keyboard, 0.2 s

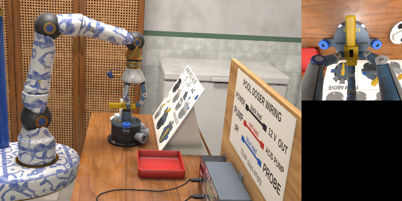R -48 508 1568, -1 100 1, 45 0 89, 31, tips 0 -25 146, 20 12 146, -19 10 146. Camera 1507, 2 30 95, 100 -6 0

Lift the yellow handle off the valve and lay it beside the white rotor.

> a1 r18 x17
